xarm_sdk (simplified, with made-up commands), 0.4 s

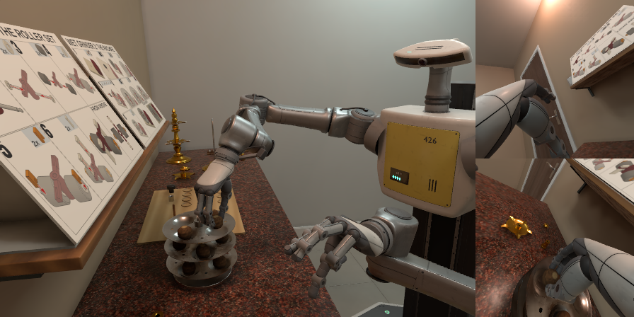R 706 -154 178, 2 -6 -100, 93 36 0, 28, tips 15 29 134, 25 74 135, 7 73 135, -11 47 60. L 722 214 237, 89 2 -46, -44 -23 -87, 104, tips 9 10 133, 25 -111 135, 7 -113 136, -11 -44 71. Base. Camera 1027 575 558, -46 -85 -27, -87 49 -5
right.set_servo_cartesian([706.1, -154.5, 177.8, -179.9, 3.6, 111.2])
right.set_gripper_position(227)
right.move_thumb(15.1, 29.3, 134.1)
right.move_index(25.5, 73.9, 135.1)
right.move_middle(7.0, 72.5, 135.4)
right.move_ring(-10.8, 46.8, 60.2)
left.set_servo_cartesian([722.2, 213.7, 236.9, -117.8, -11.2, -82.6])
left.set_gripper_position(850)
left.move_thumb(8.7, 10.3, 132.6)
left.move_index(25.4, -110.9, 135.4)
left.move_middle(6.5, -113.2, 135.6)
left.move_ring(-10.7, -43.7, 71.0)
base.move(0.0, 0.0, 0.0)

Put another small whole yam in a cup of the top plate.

right.set_servo_cartesian([706.4, -155.4, 174.0, -180.0, 4.1, 111.2])
right.set_gripper_position(106)
right.move_thumb(15.1, 39.3, 131.9)
right.move_index(25.2, 69.3, 134.0)
right.move_middle(6.7, 66.8, 133.1)
right.move_ring(-10.8, 46.9, 60.2)
left.set_servo_cartesian([722.3, 213.4, 237.0, -117.8, -11.1, -82.6])
left.move_thumb(8.6, 10.3, 133.1)
left.move_index(26.1, -112.8, 134.6)
left.move_middle(6.1, -112.7, 135.8)
left.move_ring(-10.7, -43.6, 70.8)
base.move(0.0, -0.1, 0.0)
